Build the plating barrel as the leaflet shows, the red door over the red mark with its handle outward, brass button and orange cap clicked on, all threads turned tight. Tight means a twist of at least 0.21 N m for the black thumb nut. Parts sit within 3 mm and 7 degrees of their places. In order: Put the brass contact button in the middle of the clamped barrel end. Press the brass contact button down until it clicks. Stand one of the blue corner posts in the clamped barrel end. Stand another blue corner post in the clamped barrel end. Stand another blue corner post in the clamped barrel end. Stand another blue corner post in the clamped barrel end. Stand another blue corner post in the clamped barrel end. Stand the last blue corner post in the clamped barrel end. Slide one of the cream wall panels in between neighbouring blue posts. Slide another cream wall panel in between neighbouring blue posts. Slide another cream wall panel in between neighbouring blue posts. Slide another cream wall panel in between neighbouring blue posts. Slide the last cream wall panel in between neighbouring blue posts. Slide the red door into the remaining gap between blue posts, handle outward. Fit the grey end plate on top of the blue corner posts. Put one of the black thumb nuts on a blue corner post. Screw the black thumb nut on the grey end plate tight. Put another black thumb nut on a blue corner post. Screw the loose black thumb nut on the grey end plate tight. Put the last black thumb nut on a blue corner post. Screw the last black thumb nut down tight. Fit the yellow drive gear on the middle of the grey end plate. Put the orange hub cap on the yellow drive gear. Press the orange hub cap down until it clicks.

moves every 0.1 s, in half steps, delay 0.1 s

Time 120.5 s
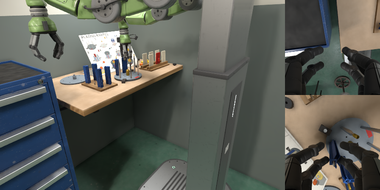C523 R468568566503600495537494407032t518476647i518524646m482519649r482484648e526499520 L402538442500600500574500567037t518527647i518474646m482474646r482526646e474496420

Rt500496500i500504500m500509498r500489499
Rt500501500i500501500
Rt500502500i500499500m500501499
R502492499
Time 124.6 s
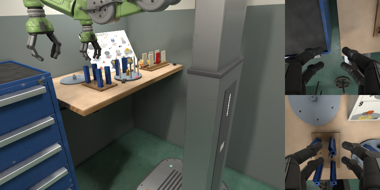C523 R420559531501600499565500576039t518473647i518527646m482527646r482473646e494482510 L398538445500600500574500567037t518527647i518474646m482474646r482526646e470497423

R510516497501500502500t500502500i500499500m500499500r500501500e500518500 Le498498501
R510538500t500505500i500495500m500496500r500504500
R508550501t500505500
R503540503501500502500t500504500m500496500r500504500
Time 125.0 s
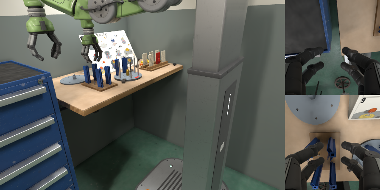C523 R421564530500600500565500576034t518476647i518525646m482525646r482475646e494486510 L399538445500600500574500567037t518527647i518474646m482474646r482526646e470496423

R503524500t500501500i500499500m500499500r500501500
R503508500t500507498i500491498m500491498r500509498
R504498499t500501500i500498500m500499500r500501500
Rt500505499i500493499m500494499r500506499
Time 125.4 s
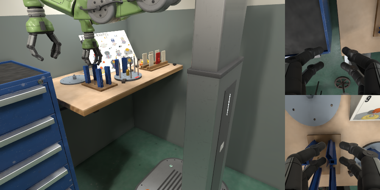C523 R421568530500600500565500576023t518481646i518520646m482520646r482480645e494488510 L398538445500600500574500567037t518527647i518474646m482474646r482526646e470496423

Rt500506498i500491497m500495501r500505501
hold
Rm500495501r500505501
Rm500494501r500506501
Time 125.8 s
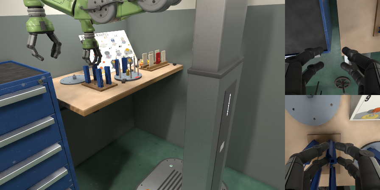C523 R421568530500600500565500576008t518487644i518511643m482516647r482484646e494488510 L398538445500600500574500567037t518527647i518474646m482474646r482526646e470496423

hold
Rm500494501r500506501
Rm500492499r500508499
hold
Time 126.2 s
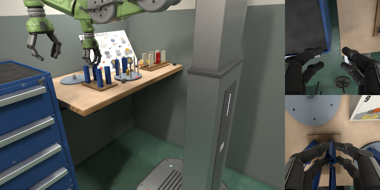C523 R421568530500600500565500576006t518488644i518510643m482515649r482485649e494488510 L398538445500600500574500567037t518527647i518474646m482474646r482526646e470496423

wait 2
R504494499
R504484499
R504462499
R504438502e507486499
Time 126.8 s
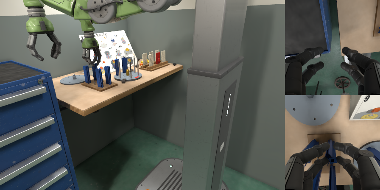C523 R421567530500600500565500576006t518488644i518510643m482515649r482485649e494487510 L398538445500600500574500567037t518527647i518474646m482474646r482526646e470496423

R508414501500510500500e510484500
R517398502500526500500
R527394501500550500500
R537400504499574498500
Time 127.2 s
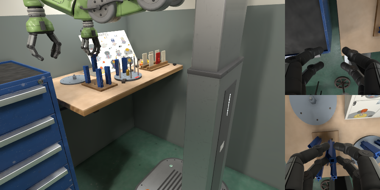C523 R422551530499600501571500571006t518488644i518510643m482515649r482485649e497485509 L398538445500600500574500567037t518527647i518474646m482474646r482526646e470496423

R543420506499592498500
R546446506499602498500
R549474507499608498500
R550490508499610498500
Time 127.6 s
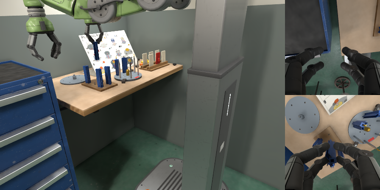C523 R430534531499600501598501518006t518488644i518510643m482515649r482485649e504484509 L398538445500600500574500567037t518527647i518474646m482474646r482526646e470496423

R552500507499610498500
R551500505499608498500
R551500505499608498500
R550500508499610498500
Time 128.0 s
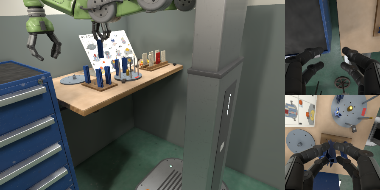C523 R439533532499600500583501444006t518488644i518510643m482515649r482485649e511490508 L398538445500600500574500567037t518527647i518474646m482474646r482526646e470496423

R550502508499610498500
R549500507499608498500
R549500507499608498500
R549500507499606498500
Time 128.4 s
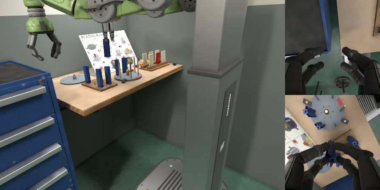C523 R449533534499600500520500402006t518488644i518510643m482515649r482485649e518496508 L398538445500600500574500567037t518527647i518474646m482474646r482526646e470496423

R546500506499598498500
R539500504500586500500
R530500502500562500500
R518500500499538498500
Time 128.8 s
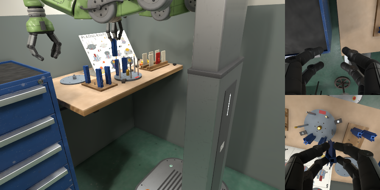C523 R458533535499600500451500413006t518488644i518510643m482515649r482485649e525499507 L398538445500600500574500567037t518527647i518474646m482474646r482526646e470496423

R511500501499518498500
R506500501
hold
hold
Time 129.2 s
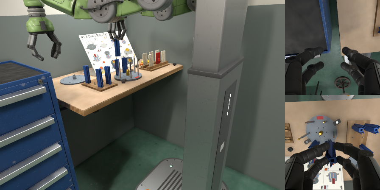C523 R461533535500600500436500423006t518488644i518510643m482515649r482485649e527499506 L398538445500600500574500567037t518527647i518474646m482474646r482526646e470496423

B499500500
B493501501
B486502502
B484503502
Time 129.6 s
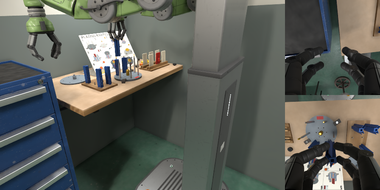C523 R461533535500600500437500423006t518488644i518510643m482515649r482485649e527499506 L399538445500600500574500567037t518527647i518474646m482474646r482526646e470496423

B490502501
hold
hold
hold
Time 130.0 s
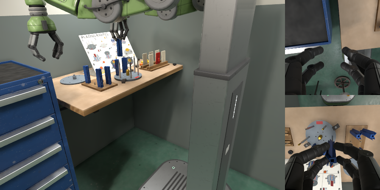C523 R465532529499600500437500422006t518488644i518510643m482515649r482485649e530499502 L403537439499600500574500567037t518527647i518474646m482474646r482526646e474496419

L496502508
hold
hold
hold
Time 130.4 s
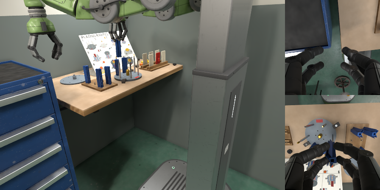C523 R463534532500600500437500422006t518488644i518510643m482515649r482485649e530499502 L401539441500600500574500567037t518527647i518474646m482474646r482526646e473496419

hold
hold
L500500503
R497502505
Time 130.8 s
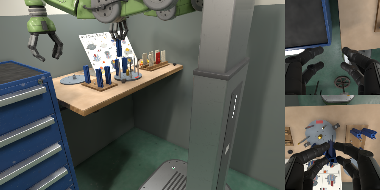C523 R464533530500600500437500422006t518488644i518510643m482515649r482485649e530499502 L402538440500600500574500567037t518527647i518474646m482474646r482526646e473496419

R495502507
R497500503500500500500
hold
hold
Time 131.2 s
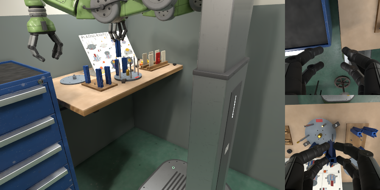C523 R462534532500600500437500422006t518488644i518510643m482515649r482485649e529499503 L402538441500600500574500567037t518527647i518474646m482474646r482526646e473496419

hold
R503508500499506498500
R502516499497512497500e497504503
R502518499499512498500e498504501
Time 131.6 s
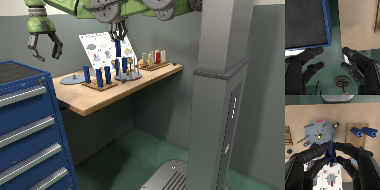C523 R462534531501600499436500423006t518488644i518510643m482515649r482485649e528499503 L402538440500600500574500567037t518527647i518474646m482474646r482526646e473496419

R503516497497508500500e500506500
R503518497e503508500
R504516499
R503510500
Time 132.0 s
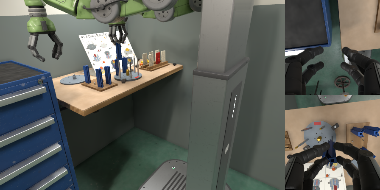C523 R462538531502600498431499427006t518488644i518510643m482515649r482485649e528500503 L402538440500600500574500567037t518527647i518474646m482474646r482526646e473496419

hold
hold
hold
hold
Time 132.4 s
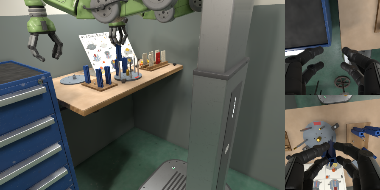C523 R462540531502600497431499427006t518488644i518510643m482515649r482485649e529501503 L402538440500600500574500567037t518527647i518474646m482474646r482526646e473496419

R504516499
R504534499e503516497
R503548500e509518495
R502554499
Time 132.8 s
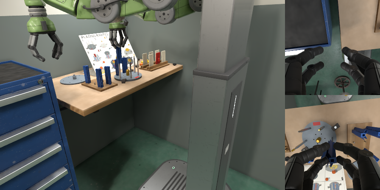C523 R462544531502600498431499427006t518488644i518510643m482515649r482485649e529503503 L402538440500600500574500567037t518527647i518474646m482474646r482526646e473496419

R502566499
R502570499501500502500
R503568500
R504560499
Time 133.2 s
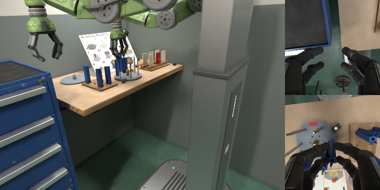C523 R462559531502600498431500427006t518488644i518510643m482515649r482485649e531509502 L402538440500600500574500567037t518527647i518474646m482474646r482526646e473496419

R503544500
R503532500
R503516500
hold
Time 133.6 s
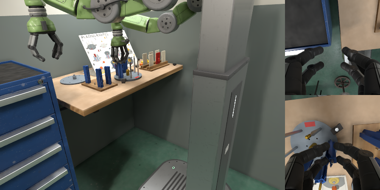C523 R462567531502600498431499427006t518488644i518510643m482515649r482486649e532514502 L402538440500600500574500567037t518527647i518474646m482474646r482526646e473496419

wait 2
Rm500496499r500504499
Rm500499500r500501500
Rt500499500i500501500m500501500r500499500
Rt500498500i500502500m500502500r500498500
Rt500497500i500503500m500502499r500497499
Rt500496500i500504500m500503499r500497499
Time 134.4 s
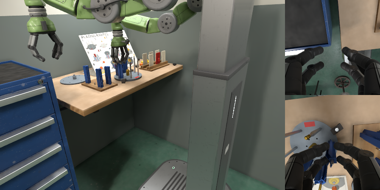C523 R462568531501600498431499427009t518486644i518511643m482516650r482484649e532514501 L402538440500600500574500567037t518527647i518474646m482474646r482526646e473496419

Rt500489501i500512502m500510498r500490498
Rt500488502i500514503m500512498r500488498
Rm500509498r500491498
Rt500496502i500506502
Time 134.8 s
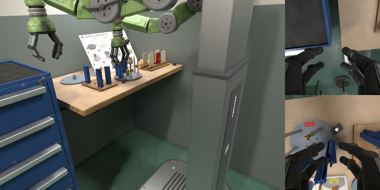C523 R462568531501600498431499427031t518475645i518522645m482525647r482475647e532514501 L402538440500600500574500567037t518527647i518474646m482474646r482526646e473496419

Ri500503501
Rm500499500r500501500
R503496500m500499500r500501500
R503490500
R500476497
